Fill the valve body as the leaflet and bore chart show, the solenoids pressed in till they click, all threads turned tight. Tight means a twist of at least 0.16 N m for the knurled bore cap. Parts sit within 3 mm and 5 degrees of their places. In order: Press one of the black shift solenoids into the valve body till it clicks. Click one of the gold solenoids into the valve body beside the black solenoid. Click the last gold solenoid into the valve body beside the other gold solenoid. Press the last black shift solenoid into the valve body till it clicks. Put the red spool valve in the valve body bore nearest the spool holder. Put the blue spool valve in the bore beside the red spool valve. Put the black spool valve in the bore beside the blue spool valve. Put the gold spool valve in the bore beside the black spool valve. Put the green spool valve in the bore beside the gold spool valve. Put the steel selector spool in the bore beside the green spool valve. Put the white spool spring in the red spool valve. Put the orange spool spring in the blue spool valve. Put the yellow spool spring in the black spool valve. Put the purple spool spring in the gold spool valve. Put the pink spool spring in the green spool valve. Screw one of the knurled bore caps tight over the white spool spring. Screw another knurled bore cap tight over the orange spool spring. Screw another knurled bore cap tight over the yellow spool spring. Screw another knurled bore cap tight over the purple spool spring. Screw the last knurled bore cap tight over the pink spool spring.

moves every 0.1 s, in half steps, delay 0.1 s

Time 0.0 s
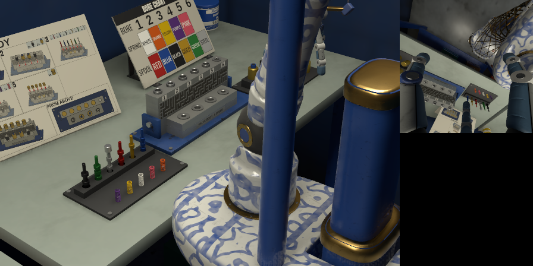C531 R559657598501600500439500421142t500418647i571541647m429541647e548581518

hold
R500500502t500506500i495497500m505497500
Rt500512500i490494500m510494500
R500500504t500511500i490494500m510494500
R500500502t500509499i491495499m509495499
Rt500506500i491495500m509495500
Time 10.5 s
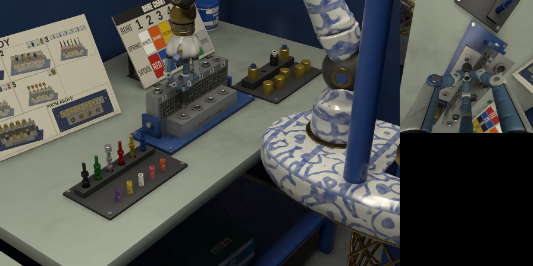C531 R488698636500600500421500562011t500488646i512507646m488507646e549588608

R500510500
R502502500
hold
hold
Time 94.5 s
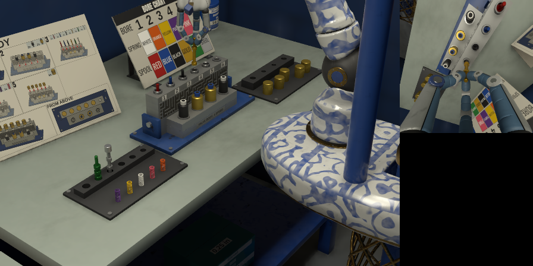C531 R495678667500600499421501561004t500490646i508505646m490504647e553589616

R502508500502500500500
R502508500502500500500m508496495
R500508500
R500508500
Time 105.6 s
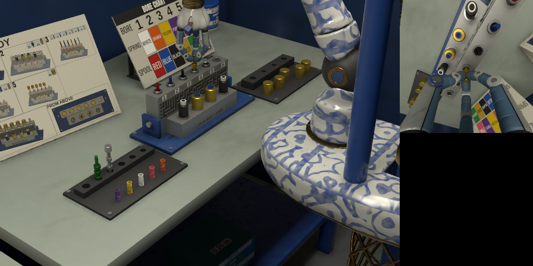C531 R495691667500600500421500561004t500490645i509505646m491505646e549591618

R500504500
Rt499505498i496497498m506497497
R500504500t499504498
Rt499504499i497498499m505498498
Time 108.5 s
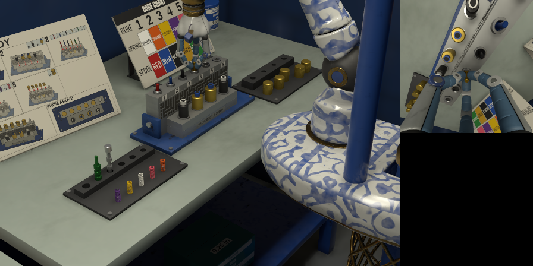C531 R495696667500600500421500561004t500490646i509505647m491505646e547592619

Rt500499500i501500500m499500500
Rt500499500i501501500m499501500
Rt500498500i502501500m498501500
Rt500498500i502502500m498502500
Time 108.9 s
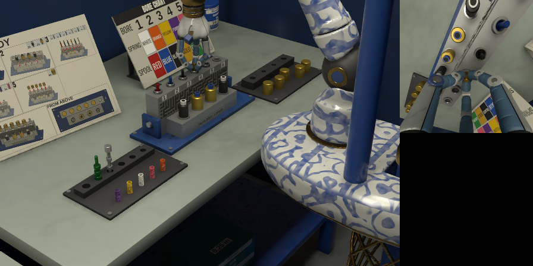C531 R495697667500600500421500561007t500489646i510506647m490506647e547592619

Rt500497500i503502500m497502500
hold
Rt500498500
hold
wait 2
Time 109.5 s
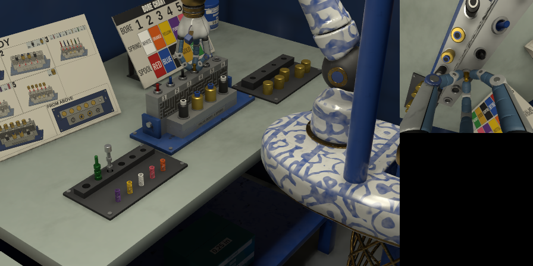C531 R495697667500600500421500561015t500485646i513508647m487508647e547592619

R500482500t500498500i502500500m499500500
R498464496
R492456484
R482456468
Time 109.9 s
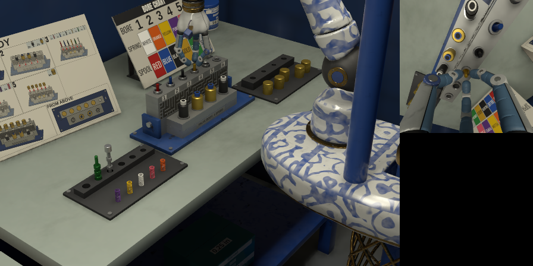C531 R495692666500600500421500561017t500483646i514508647m486508647e549591618

R468472448
R454488430
R448502418
R448510414
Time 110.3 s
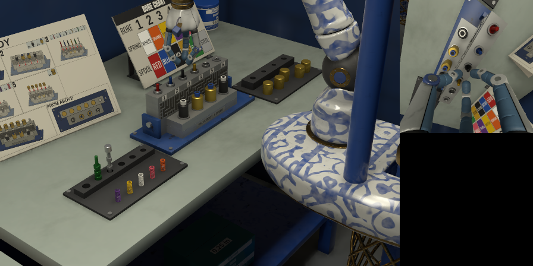C531 R485687651501600501421500561018t500483646i515508647m486508647e548590612

R448512414
R446512414
R446512416
R448514414498500500500
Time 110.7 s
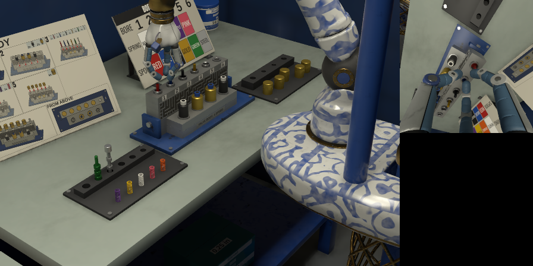C531 R474690632501600501421500561018t500483646i515508647m486508647e543592606

R448512414
R448512414
R446512414
R446512414
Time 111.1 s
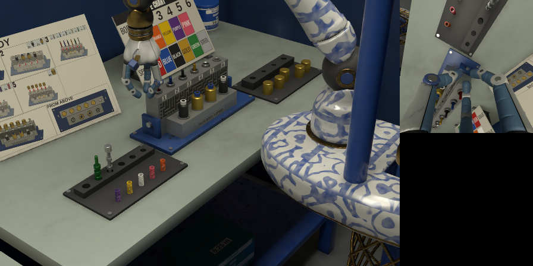C531 R462693612502600500421501561018t500483646i515508647m486508647e535596601

R448512416
R448512414
R446512414
R448514414
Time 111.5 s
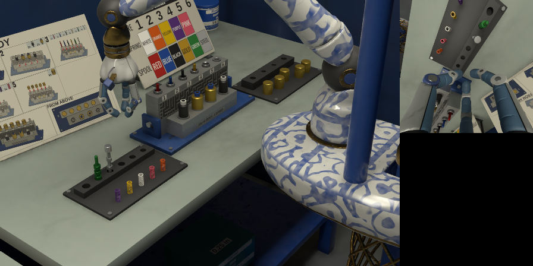C531 R452695596502600500421501562018t500483646i515508647m486508647e528601595

R448520416
R452526422
R464536442
R478540466
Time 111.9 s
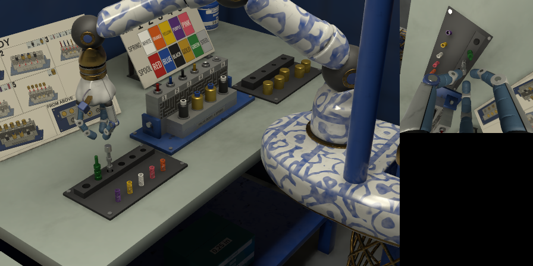C531 R440702577502600500421501562018t500483646i515508647m486508647e517614586

R490532486
R496522496
R500510500
hold
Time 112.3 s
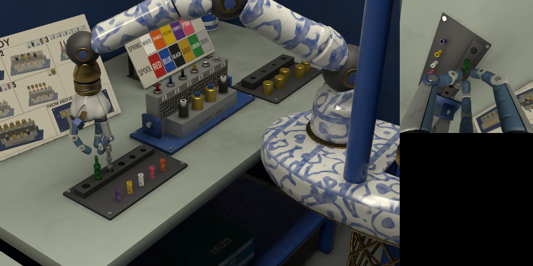C531 R439707575502600500421501562018t500483646i515508647m486508647e515617585

hold
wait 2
R502510502
R502520502
R502524500
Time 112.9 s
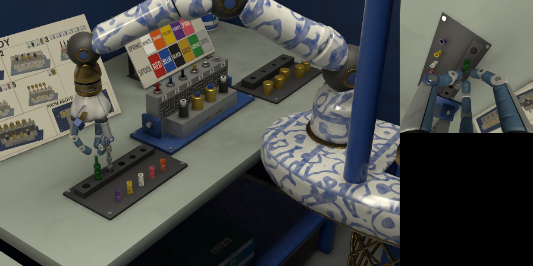C531 R439708575501600500421501562018t500483646i515508647m486508647e514618585

R502524500
R500518500
R500512500t500502500i497499500m502499500
R500506500498500500500t500504500i495498500m504498500
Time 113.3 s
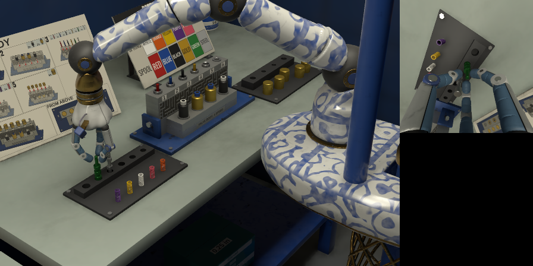C531 R439713575501600500421501562017t500483646i515508647m486508647e513619585

Rt500504500i495497500
Rt500504500i495497499m504497500
R500500500t500504500i495497499m504497500
Rt500504500i495497500m505497500
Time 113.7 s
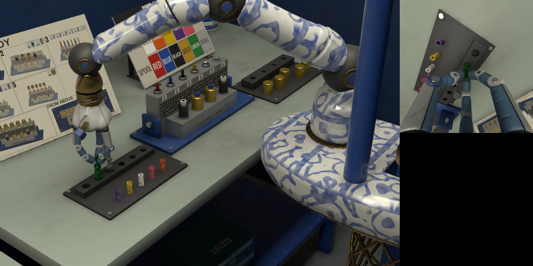C531 R439714575501600499421502562008t500487646i510506647m490506647e513619585

Rt500501500i499499499m502499499
Rt500503498i495497496m506497496
Rt500505496i492496494m508496494
R500496500
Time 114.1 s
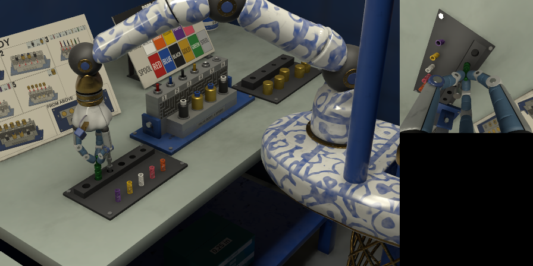C531 R439714575501600499421502562005t500489647i509505647m491505647e513619585

R500480500i493497496m507496496
R500464500t500505498
R502448500
R502438500
